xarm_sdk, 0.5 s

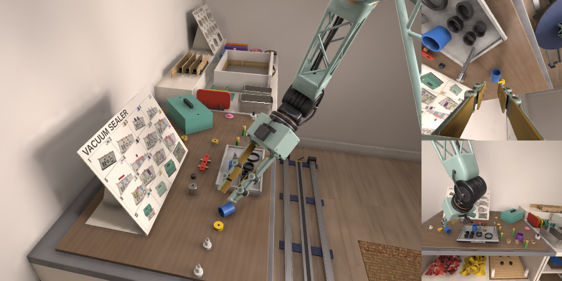R 455 -399 92, 49 52 -70, -73 69 0, 38. Base. Camera 387 226 674, 17 -82 -55, -97 -22 2
arm.set_servo_cartesian([455.1, -399.2, 91.8, 179.8, 45.5, -133.4])
arm.set_gripper_position(182)
base.move(0.0, 0.0, 0.0)

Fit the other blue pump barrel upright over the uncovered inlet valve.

arm.set_servo_cartesian([455.3, -399.3, 83.2, 179.6, 44.9, -133.4])
base.move(0.0, 0.1, 0.0)
